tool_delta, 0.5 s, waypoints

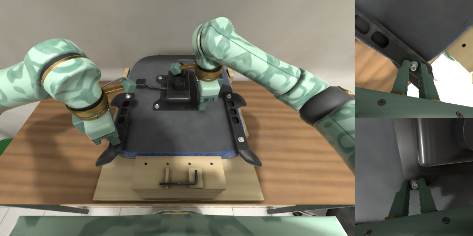R 79 370 322, 0 100 0, -10 0 99, 17. L -170 351 189, 0 100 0, 46 0 -89, 16. Base. Head 0 54. Camera 1387, 0 81 58, 100 0 0

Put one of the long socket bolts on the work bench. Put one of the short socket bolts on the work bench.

R500500500501500616500 L500499500500500616500 B500500500
